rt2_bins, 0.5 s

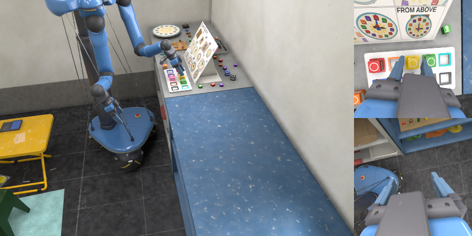R 259 -463 773, 40 16 -90, 38 -93 0, 94. L 535 1 842, 44 7 -90, 16 -99 0, 46. Base. Camera 972 -1713 1884, -21 74 -63, 97 24 -4

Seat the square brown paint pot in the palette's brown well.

0 128 128 128 128 128 128 0 105 195 127 128 129 59 131 128 128 128
